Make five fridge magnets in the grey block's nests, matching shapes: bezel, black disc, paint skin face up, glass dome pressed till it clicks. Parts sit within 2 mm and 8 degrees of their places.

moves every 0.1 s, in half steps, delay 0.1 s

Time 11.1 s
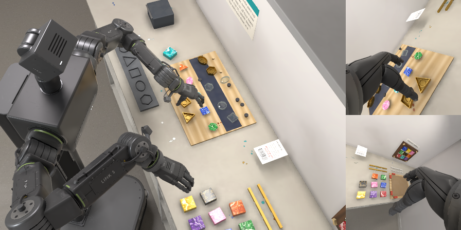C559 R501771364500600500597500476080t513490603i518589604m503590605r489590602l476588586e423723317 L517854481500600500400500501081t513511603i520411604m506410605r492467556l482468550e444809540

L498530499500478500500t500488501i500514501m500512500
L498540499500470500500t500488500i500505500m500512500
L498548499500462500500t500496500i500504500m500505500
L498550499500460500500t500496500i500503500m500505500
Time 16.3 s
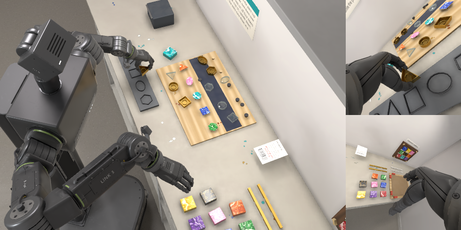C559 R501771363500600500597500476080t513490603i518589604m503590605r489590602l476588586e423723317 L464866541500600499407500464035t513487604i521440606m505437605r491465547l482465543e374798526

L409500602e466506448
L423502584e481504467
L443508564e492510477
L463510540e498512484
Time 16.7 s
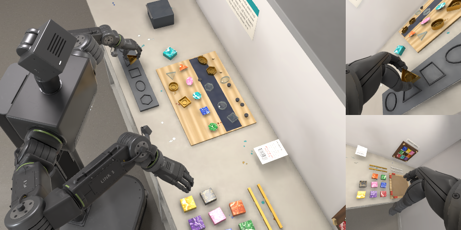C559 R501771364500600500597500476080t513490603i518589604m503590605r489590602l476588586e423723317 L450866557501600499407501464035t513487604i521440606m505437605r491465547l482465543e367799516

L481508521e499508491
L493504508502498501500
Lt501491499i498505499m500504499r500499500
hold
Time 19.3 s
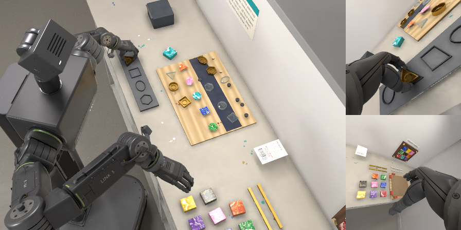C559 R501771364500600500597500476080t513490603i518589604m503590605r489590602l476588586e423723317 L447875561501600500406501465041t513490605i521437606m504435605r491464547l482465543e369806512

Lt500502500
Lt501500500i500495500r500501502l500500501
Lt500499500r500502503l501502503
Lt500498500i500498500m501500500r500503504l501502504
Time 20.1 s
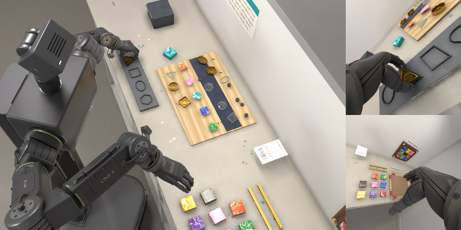C559 R501771364500600500597500476080t513490603i518589604m503590605r489590602l476588586e423723317 L447875561501600500406501465046t513490605i520431606m505431605r492466553l482467547e369806512

L502488501t500497500i500501500m500501500r500500502l500500503
L506468500t500492499i500504499m500504499r500500499l500500501
L528456500500498500500t500498500i500501500m500501500r500500501l500500502
L558456499500492500500t500501500
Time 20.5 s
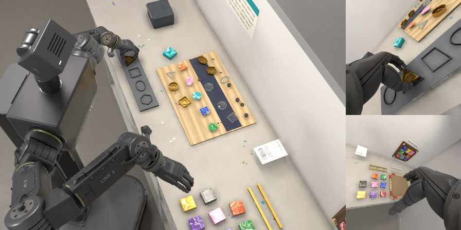C559 R501771364500600500597500476080t513490603i518589604m503590605r489590602l476588586e423723317 L447873562501600500406501465041t513487604i520434605m505433605r492466554l482467549e369806512

L595468498500488500500i500499500e554556514
L620482499500484500500e584586511
L639492502500480500500e605594512
L647500503500480500500t497488500e617586519
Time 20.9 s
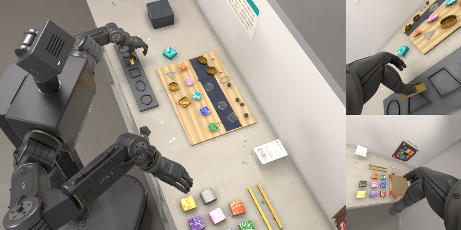C559 R500770363500600500597500476080t513490603i518589604m503590605r489590602l476588586e423723317 L461867560500600500408500460054t518499604i520433605m505433605r492466556l482467550e375811515

L650504506500480500500t495487500e620564533
L647500501501480498500t498496500e622550534
L644496498501480498500t499500500
L641494496503480499500t500502500
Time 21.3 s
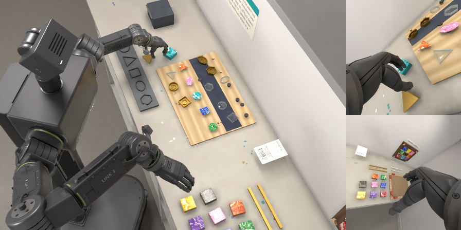C559 R501771364500600500597500476080t513490603i518589604m503590605r489590602l476588586e423723317 L485868561500600499414499450041t513486604i520433605m505432605r492466556l482467550e394823519

L641494496503480499500
L643496497501480498500t500501500
L644496498501482498500
L643496497500482500500
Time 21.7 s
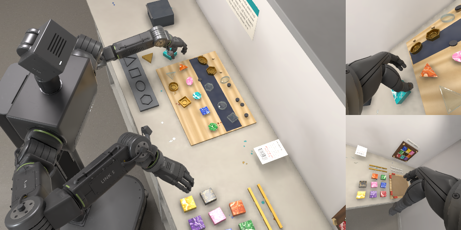C559 R501771363500600500597500476080t513490603i518589604m503590605r489590602l476588586e423723317 L508868561500600500420500440043t513488604i520433605m505432605r492466556l482467550e415829522

L634500498500482500500
L619506496501482498500
L591518496501486498500
L557528496
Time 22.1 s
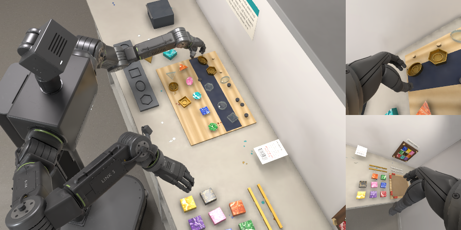C559 R501771364500600500597500476080t513490603i518589604m503590605r489590602l476588586e423723317 L531869560500600499427499432043t513488604i520433605m505432605r492466556l482467550e442828521

L527530497
hold
L501510498
hold
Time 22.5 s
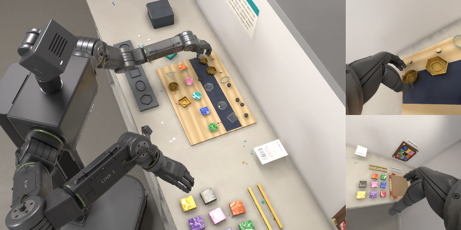C559 R501771364500600500597500476080t513490603i518589604m503590605r489590602l476588586e422723317 L535873560500600500428500431043t513488604i520433605m505432605r492466556l482467550e446828520

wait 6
L496496500
hold
hold
L496498499
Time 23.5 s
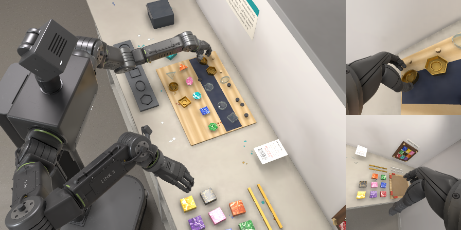C559 R501771364500600500597500476080t513490603i518589604m503590605r489590602l476588586e423723317 L534873560500600500428500431043t513488604i520433605m505432605r492466556l482467550e446828519

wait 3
L496506499
L496514499
L496518499
L496518499t500497500i500503500m500503500
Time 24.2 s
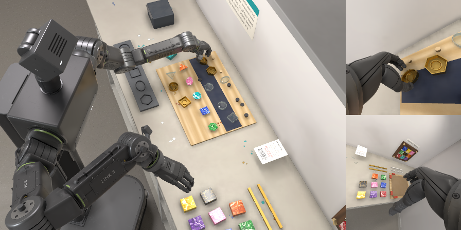C559 R501771364500600500597500476080t513490603i518589604m503590605r489590602l476588586e423723317 L534874560500600500428500431043t513488604i520433605m505432605r492466556l482467550e446828519

L498512499t500495500i500505500m500505500
L498508499i500505500m500505500
Lt500496500i500505500m500505500
Lt500496500i500505500m500505500
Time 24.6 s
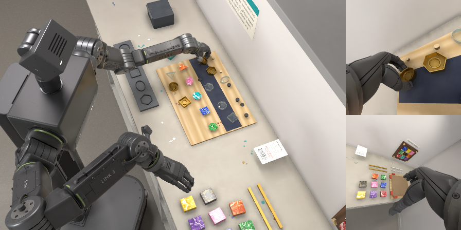C559 R501771364500600500597500476080t513490603i518589604m503590605r489590602l476588586e423723317 L534877560500600500428500431035t513484604i520437605m505437605r492466556l482467550e446829519

Lt500499500i500501500m500501500
Lt500494499i500502500m500502499r500500499l501500499
Lt501489498i499503499m500504498r500500497l501500498
Lt501488498i499505499m500505498
Lt501487498i499506499m500507499l500500498
Lr500500498l500500498
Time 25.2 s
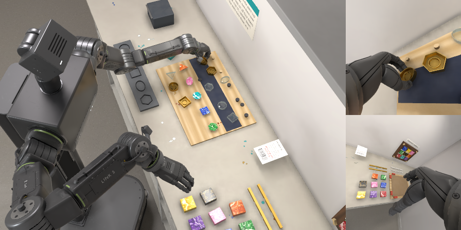C559 R501771364500600500597500476080t513490603i518589604m503590605r489590602l476588586e423723317 L534877560500600500428500431032t513483604i520439605m505439605r492466553l482467548e446829519

L496486499r500500498
L496466499i500506499r500500498l501500498
L482446491500502500500
L455436478500506500500r500500498l500500498
L423444462500512500500
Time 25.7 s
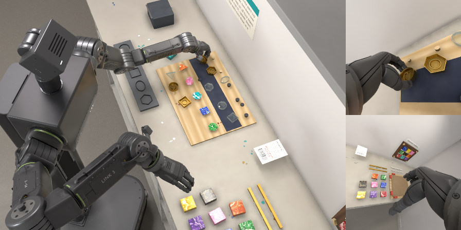C559 R501771364500600500597500476080t513490603i518589604m503590605r489590602l476588586e423723317 L533872559500600500427500431032t513483605i520439605m506439606r492466551l483467546e443829520

L393464448500518500500
L375482439500520500500m499507498r500499498l500499499
L367492434500522500500
L365496433499522502500
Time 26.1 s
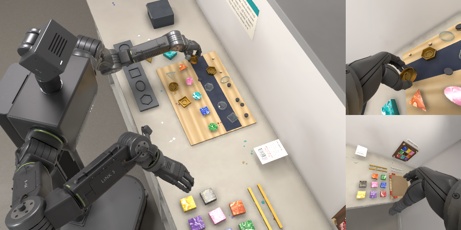C559 R501771364500600500597500476080t513490603i518589604m503590605r489590602l476588586e423723317 L517866552501600500421501438032t513483605i520439605m505439606r492466548l482466544e423832518

L364498431499522502500
L364500431499522502500e352476471
L363500433498522499500
L363500433497522501500
